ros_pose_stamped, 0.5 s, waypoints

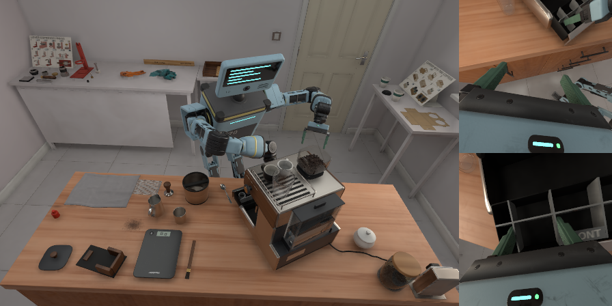R 503 10 59, 55 -2 -84, -6 -100 -1, 77. L 428 313 173, 43 -49 -76, -80 -60 -7, 110. Base. Camera 1171 -662 1075, -65 37 -66, 47 88 3
right_pose: {position: {x: 0.5034, y: 0.0098, z: 0.0587}, orientation: {x: 0.958, y: -0.029, z: 0.286, w: 0.002}}
right_gripper: {position: 0.0774}
left_pose: {position: {x: 0.4279, y: 0.3130, z: 0.1729}, orientation: {x: 0.832, y: -0.432, z: 0.324, w: 0.126}}
left_gripper: {position: 0.1098}
base: {forward: 0.0000, left: 0.0000, turn_left: 0.000}

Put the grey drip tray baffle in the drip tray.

right_pose: {position: {x: 0.5050, y: 0.0106, z: 0.0461}, orientation: {x: 0.958, y: -0.029, z: 0.286, w: 0.002}}
right_gripper: {position: 0.0674}
left_pose: {position: {x: 0.4280, y: 0.3130, z: 0.1729}, orientation: {x: 0.832, y: -0.432, z: 0.324, w: 0.126}}
base: {forward: 0.0002, left: -0.0001, turn_left: 0.000}
